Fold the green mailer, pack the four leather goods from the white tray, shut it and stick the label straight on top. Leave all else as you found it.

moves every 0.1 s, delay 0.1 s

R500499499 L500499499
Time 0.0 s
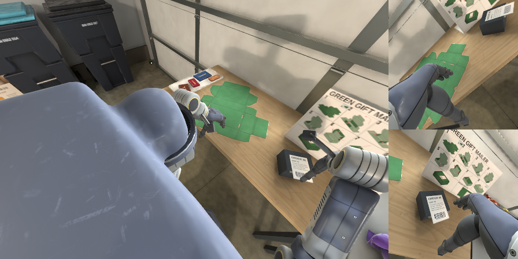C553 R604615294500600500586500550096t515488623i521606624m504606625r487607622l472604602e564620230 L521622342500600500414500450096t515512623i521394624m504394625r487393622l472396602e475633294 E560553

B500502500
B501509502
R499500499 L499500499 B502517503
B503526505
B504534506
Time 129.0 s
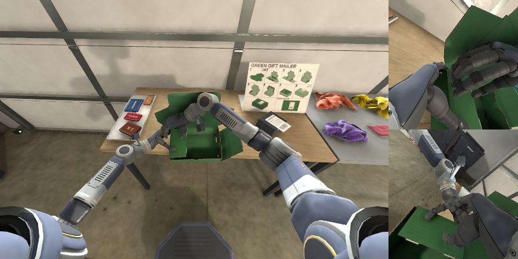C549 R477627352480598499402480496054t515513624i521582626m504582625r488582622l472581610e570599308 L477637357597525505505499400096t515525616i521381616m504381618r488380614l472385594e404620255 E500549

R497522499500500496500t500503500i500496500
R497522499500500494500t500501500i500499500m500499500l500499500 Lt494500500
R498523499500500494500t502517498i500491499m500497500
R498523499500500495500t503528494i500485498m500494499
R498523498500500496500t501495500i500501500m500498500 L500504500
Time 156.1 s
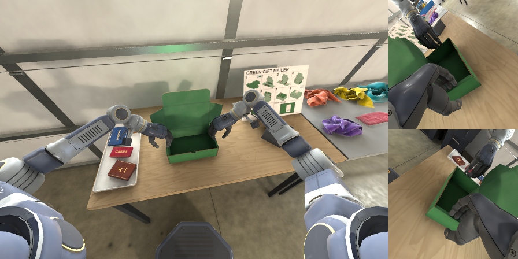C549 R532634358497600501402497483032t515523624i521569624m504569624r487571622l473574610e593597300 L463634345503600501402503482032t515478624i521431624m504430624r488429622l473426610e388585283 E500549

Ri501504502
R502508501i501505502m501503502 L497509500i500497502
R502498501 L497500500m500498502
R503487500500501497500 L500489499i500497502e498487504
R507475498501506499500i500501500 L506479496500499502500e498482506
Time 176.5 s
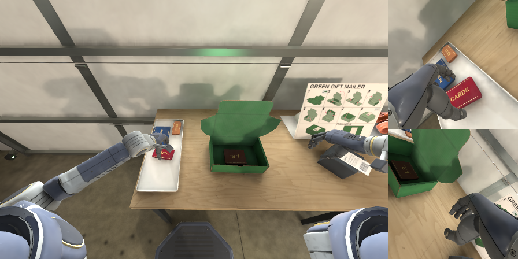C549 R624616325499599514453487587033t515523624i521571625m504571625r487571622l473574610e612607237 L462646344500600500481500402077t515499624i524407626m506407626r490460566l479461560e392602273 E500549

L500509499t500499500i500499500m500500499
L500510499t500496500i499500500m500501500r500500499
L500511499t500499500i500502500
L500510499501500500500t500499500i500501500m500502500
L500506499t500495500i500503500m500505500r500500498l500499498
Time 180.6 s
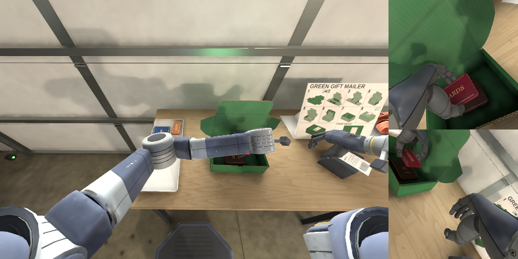C549 R623616325499599514453487587033t515523624i521571625m504571625r487571622l473574610e612607237 L552631339500600500500500400057t515489624i524417625m506417625r490457556l478458551e474590309 E500549

hold
hold
hold
L498506504500502500500
L498514508500503500500
L498523506
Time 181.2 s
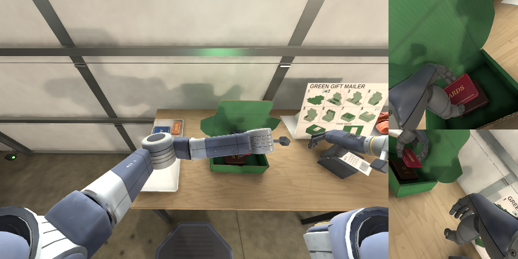C549 R623616325499599514453487587033t515523624i521571625m504571625r487571622l473574610e612607237 L552632340500600500498500400057t515489624i524417625m506417625r490457556l478458551e473591309 E500549

L499528501
L500524498
L499518498
L499514499
L499513499e500502499
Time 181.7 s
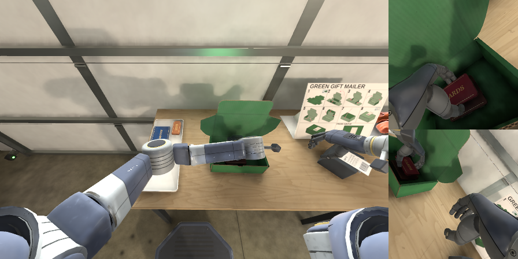C549 R623616325499599514453487587033t515523624i521571625m504571625r487571622l473574610e612607237 L552645341500600500497500400057t515489624i524417625m506417625r490457556l478458551e472596307 E500549

L499507499
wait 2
Lt500491500i499504500m500505500
Lt500497500i500501500m500502500
Lt500501500i500499500m500499500
Lt500502500i500498500m500498500
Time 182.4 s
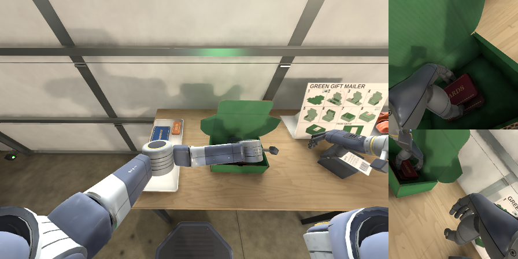C549 R624616325499599514453487587033t515523624i521571625m504571625r487571622l473574610e612607237 L552648341500600500497500400058t515490624i524417625m506417625r490457556l478458551e472597306 E500549

Lt500503500i500496500m500496500
Lt500504500i500495500m500496500
Lt500505500m500496500r500502504l501502502
L499500499t500505500r500501503l500501503
Lt500504500r500502507l501502506
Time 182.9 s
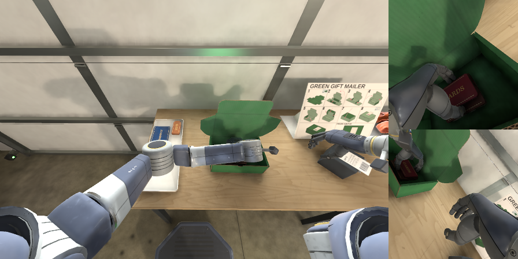C549 R624616325499599514453487587033t515523624i521571625m504571625r487571622l473574610e612607237 L552648341500600500497500400067t515494624i524411625m506413625r490457556l478458551e472597306 E500549

Lr500500504l500501503
Ll501502503
Lr500500502l501501503
Lr500500502
Lr500500502l500500502
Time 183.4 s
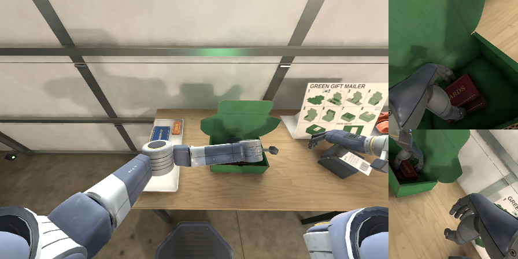C549 R624616325499599514453487587033t515523624i521571625m504571625r487571622l473574610e612607237 L552648341500600500497500400071t515497624i524411625m506411625r490459563l479461557e472597306 E500549

Lr500500502
L499498499t500500499r500501501
L499488499r500501501
L499475500t500499500
L498463499
L495458495
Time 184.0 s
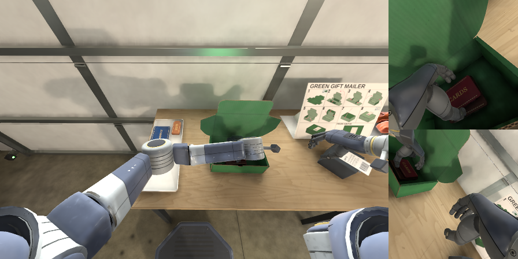C549 R623616325499599514453487587033t515523624i521571625m504571625r487571622l473574610e612607237 L552643341500600500497500400071t515497624i524411625m506411625r490460566l479461559e472595307 E500549

L484466483e489492508
L471479472500501500500t500499500e476501507
L459490473500506500500
L452496480500512500500
L450499488500516501500
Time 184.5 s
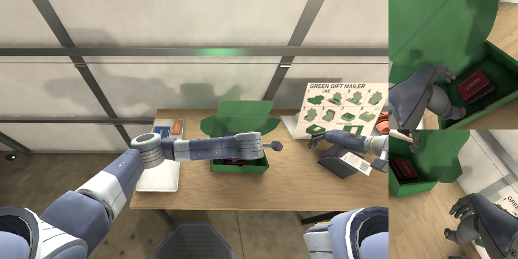C549 R623616325499599514453487587033t515523624i521571625m504571625r487571622l473574610e612607237 L541628332500600501493501400070t515496624i524411625m506411625r490460566l479461559e461594311 E500549

L451500494500518501500e439508495
L452501496500519501500e437505490
L452501496499519501500e438505483
L453501495499518500500e439504477
L453501494500518500500e441502471
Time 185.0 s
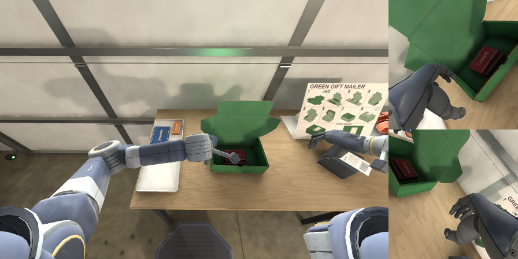C549 R624616325499599514453487587033t515523624i521571625m504571625r487571622l473574610e612607237 L514628329499600501461501408069t515495624i524411625m506411625r490460566l479461559e428599306 E500549

L454501493501519501500e444499466
L456501492500518501500e449496463
L462501493500515500500e458494465
L471501494500511500500e470494472
L484501496500506500500e484496484
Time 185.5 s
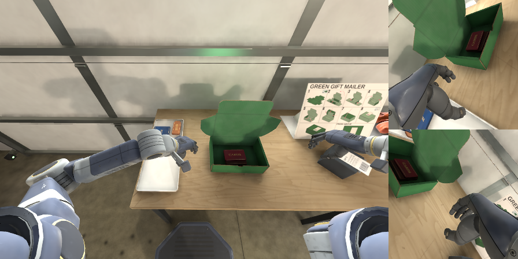C549 R624616325499599514453487587033t515523624i521571625m504571625r487571622l473574610e612607237 L491629325500600502433501426069t515495624i524411625m506411625r490460566l479461559e399598287 E500549

hold
L499500500
hold
hold
hold
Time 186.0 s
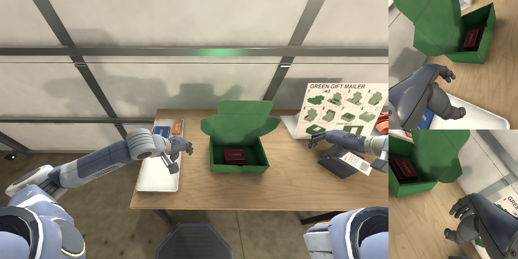C549 R624616325499599514453487587033t515523624i521571625m504571625r487571622l473574610e612607237 L487629324500600502429501430069t515495624i524411625m506411625r490460566l479461559e395597283 E500549

hold
L498500500
hold
L499500499
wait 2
B504498500
B514492499
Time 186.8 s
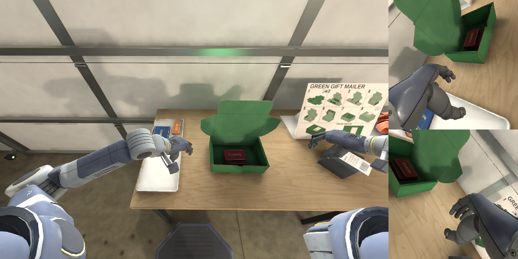C549 R624616326499599514453487587033t515523624i521571625m504571625r487571622l473574610e612607237 L487629324500600502429501430069t515495624i524411625m506411625r490460566l479461559e395597283 E500549

B526486499
B531483499
B526485499
B513492499
hold
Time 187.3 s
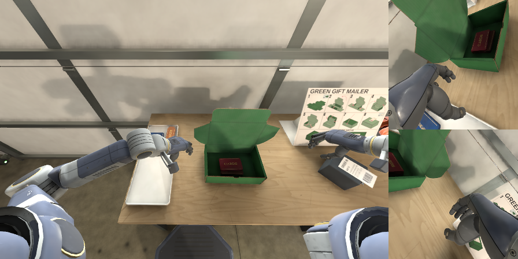C549 R623617325499599513453488587033t515523624i521571625m504571625r487571622l473574610e611607234 L487630324499600501429500430069t515495624i524411625m506411625r490460566l479461559e393597280 E500549

L495496492501501500500
hold
hold
hold
hold
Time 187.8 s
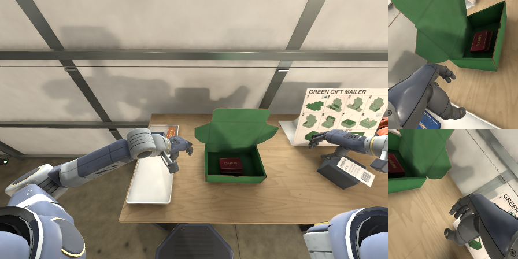C549 R624616326499599514453487587033t515523624i521571625m504571625r487571622l473574610e613607238 L487629325499600502428501430069t515495624i524411625m506411625r490460566l479461559e395597284 E500549

hold
hold
hold
L496502509500504500500
L492504521500509500500
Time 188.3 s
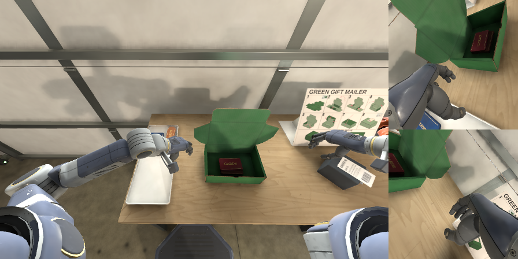C549 R624616325499599514453487587033t515523624i521571625m504571625r487571622l473574610e612607237 L487629325499600502428501431069t515495624i524411625m506411625r490460566l479461559e395597284 E500549

L488505531500512500500
L485506538501515500500
L484507541501517500500
L483507542501518500500
L484507542501518500500
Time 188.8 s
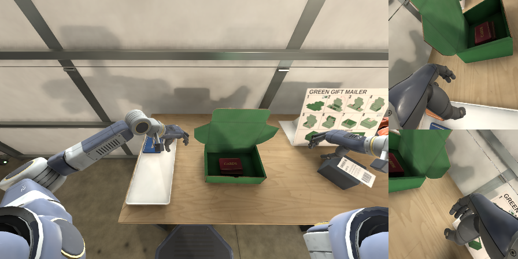C549 R624616325499599514453487587033t515523624i521571625m504571625r487571622l473574610e612607237 L480633344499600502412500452069t515495624i524411625m506411625r490460566l479461559e394592286 E500549

L484507542501518500500
L483507543501518500500
L483507542501517500500e525491528
L484507540501516501500e528488529
L484507539501516501500e535487530
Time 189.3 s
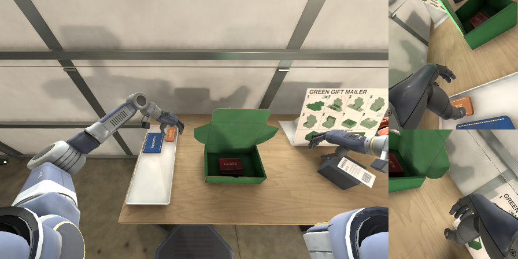C549 R624616325499599514453487587033t515523624i521571625m504571625r487571622l473574610e612607237 L471637368500600503401500484069t515495624i524411625m506411625r490460566l479461559e404589298 E500549

L487506533501514500500e536487527
L489504525501510500500e533487522
L492502514501506501500
hold
hold
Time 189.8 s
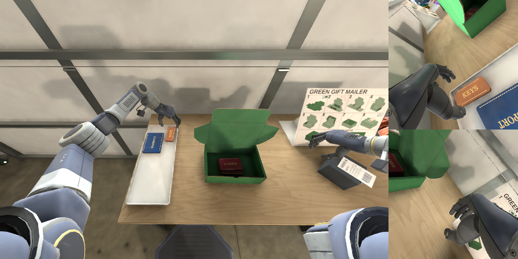C549 R624616325499599514453487587033t515523624i521571625m504571625r487571622l473574610e612607237 L466639382500600503400500504069t515495624i524411625m506411625r490460566l479461559e420583311 E500549

hold
L498507499t500497500i500503500m500503500
L497514499t500494500i500505500m500505500
L497517499i500505500
L497516499t500497500i500501500m500501500
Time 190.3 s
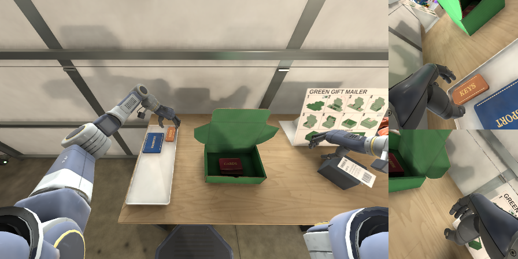C549 R624616325499599514453487587033t515523624i521571625m504571625r487571622l473574610e612607237 L465643382500600503400500503062t515492624i524414625m506415625r490460566l479461559e421584311 E500549

L498514499t500493500i500504500m500503500r500500499l500499499
L498512498500499499500t500498500i500501500m500501500r500500501l500499500
L498508498t500494500i500504500m500504500r500500499l500500499
L496505499t500503500i500499500m500500501r500500501l501500501
L495503500i500499500m500499500
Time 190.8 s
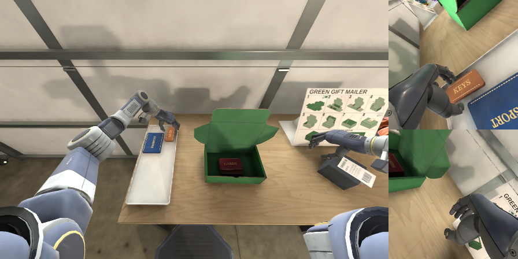C549 R624616325499599514453487587033t515523624i521571625m504571625r487571622l473574610e612607237 L464650382501600503400500503053t515486624i524418625m506418625r490460565l478461559e423587310 E500549

L495502499i500499500m500499500
L497502499
L498504498500500499500
hold
L499502498
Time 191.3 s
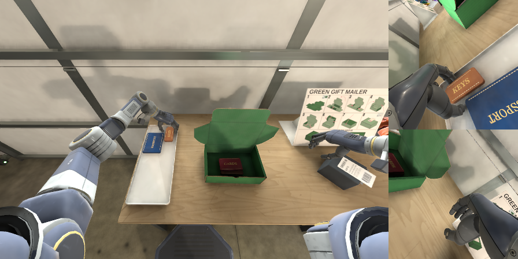C549 R624616325499599514453487587033t515523624i521571625m504571625r487571622l473574610e612607237 L463651382501600503400501503058t515490624i524417625m506417625r490460566l479461560e424587311 E500549

Lt500499500
L499502499
hold
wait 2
Lt500495500i500504500m500504500
Lt500494500i500505500m500505500
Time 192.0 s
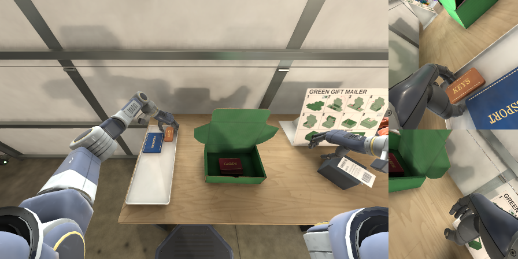C549 R624616325499599514453487587033t515523624i521571625m504571625r487571622l473574610e612607237 L463651382501600503400501503058t515490624i524417625m506417625r490460566l479461560e425587311 E500549

Li500505500m500505500
Li500505500m500505500
Lt500495500i500505500m500505500
Lt500495500i500505500m500505500
Lt500500501i500505500m500505500
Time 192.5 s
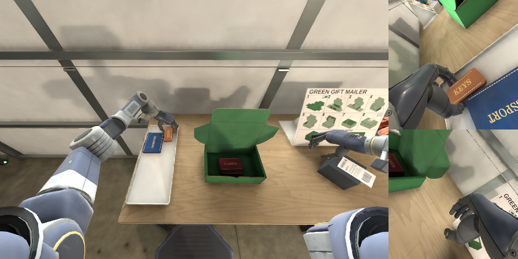C549 R624616325499599514453487587033t515523624i521571625m504571625r487571622l473574610e612607237 L463651382501600503400501503047t515486624i524424625m506425625r490460566l479461560e425587311 E500549

Li500502500m500501500
Lt500495500m500501500r500500499
Lt501489499i499502500m500503499r500500497l500500498
Lt501486498i499504499m500505498
Li499505499r500500497l501500497
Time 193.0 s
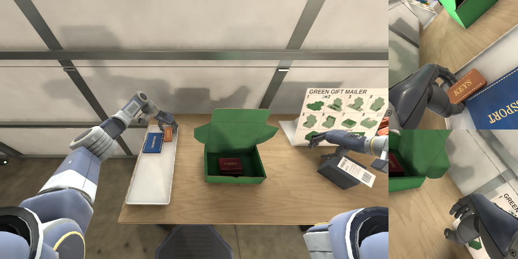C549 R624616325499599514453487587033t515523624i521571625m504571625r487571622l473574610e612607237 L463651382501600503400501503045t515486625i524425626m506427626r490460565l479461558e425587311 E500549

Lt501486498i500507499m500507498r500500497
Lr500500497l501500498
Lr500500497l500500498
L499501498
L499492498r500500497l500500498
L500482497
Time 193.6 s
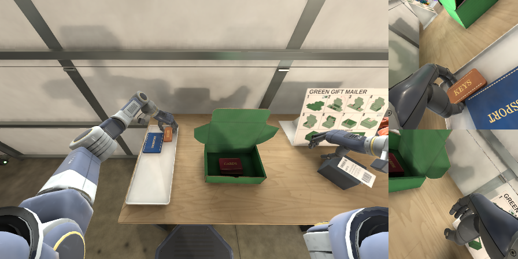C549 R624616325499599514453487587033t515523624i521571625m504571625r487571622l473574610e612607237 L463651382501600503400501503043t515485624i524426626m507428625r490460560l479461555e424587311 E500549

L501474490500497499500r500499497l500499498e476496491
L504474481500493500500e465500483
L506481472500489500500e462507476
L508488466500487500500r499499499l500499499e465511472
L510490461500485499500e467511469
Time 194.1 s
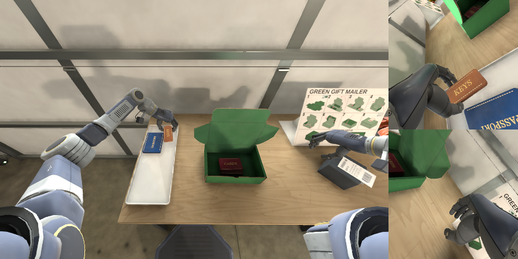C549 R624616325499599514453487587033t515523624i521571625m504571625r487571622l473574610e612607237 L465640373500600504401501490043t515485624i524426626m507428625r490459557l479460552e410587303 E500549

L513490458500484499500e470508469
L513490455500483500500r500498499l500499499
L513489455499483500500
L513489455499483499500
L513490456499482499500
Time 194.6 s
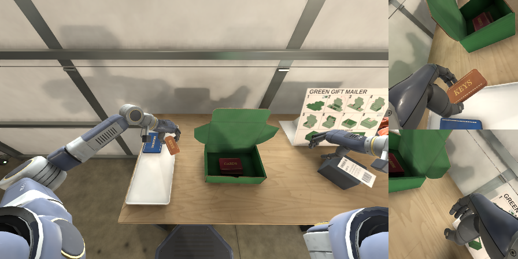C549 R624616325499599514453487587033t515523624i521571625m504571625r487571622l473574610e612607237 L472635350499600504408501460043t515485624i524426626m507428625r490457556l478458551e394591287 E500549

L513490456499482500500e490501483
L514490457499483500500e494502488
L517491460499483500500
L521493465499482500500
L528494471500482500500
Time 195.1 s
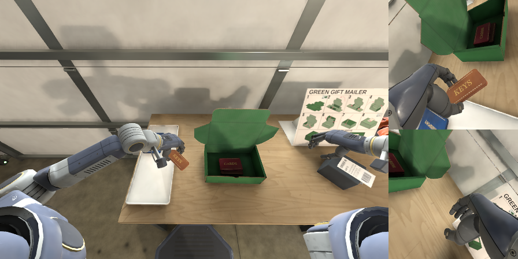C549 R624616325499599514453487587033t515523624i521571625m504571625r487571622l473574610e612607237 L480631328498600503427501432043t515485624i524426626m507428625r490457556l478458551e390594278 E500549

L534494477500482500500
L538496482500482500500
L541497486500482500500e556511542
L543498490499482500500e562506540
L543498494500483500500
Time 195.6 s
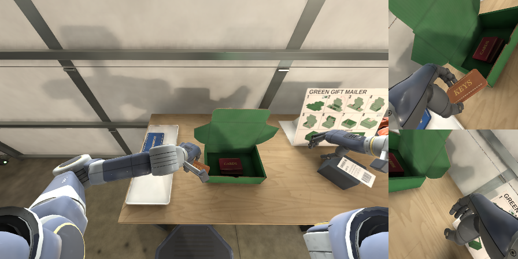C549 R624616325499599514453488587033t515523624i521571625m504571625r487571622l473574610e612607237 L501628317497600502454501411043t515485624i524426626m507428625r490457556l478458551e411602295 E500549

L544499496500483500500
L544500498500483500500
L545500501500483500500e563494512
L545499502500483500500e560490507
L540501509500486499500e549489503
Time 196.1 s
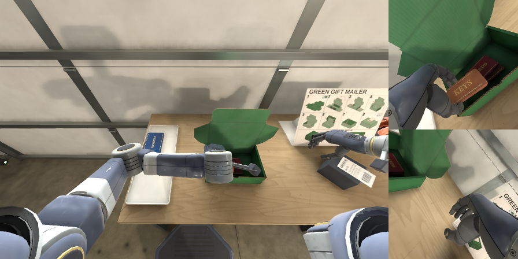C549 R624616325499599514453487587033t515523624i521571625m504571625r487571622l473574610e612607237 L525628317496600500485500401043t515485624i524426626m507428625r490457556l478458551e447602307 E500549

L533505520500491499500
L523506525501495499500
L514505523
L507503516
hold
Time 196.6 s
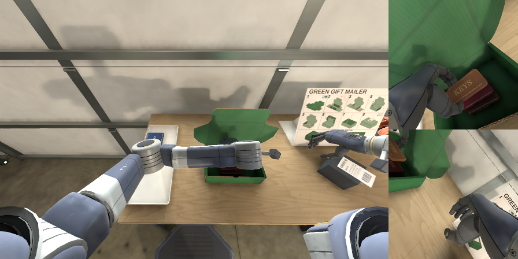C549 R623616325499599514453487587033t515523624i521571625m504571625r487571622l473574610e612607237 L539631328497600500498500400043t515485624i524426626m507428625r490457556l478458551e464598308 E500549

L500499500500501500500
L499499499
hold
L499504499
L499511499
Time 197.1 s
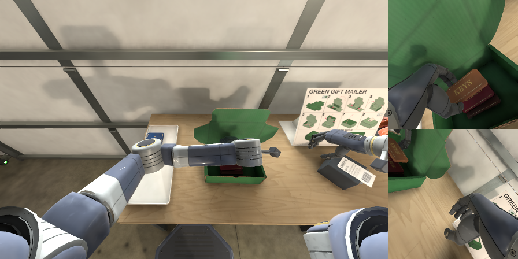C549 R624616325499599514453487587033t515523624i521571625m504571625r487571622l473574610e612607237 L540631329497600500497500400043t515485624i524426626m507428625r490457556l478458551e464597308 E500549

L499518499
L499522499
L499520499
L499515499e498504498
L499512498e498502499
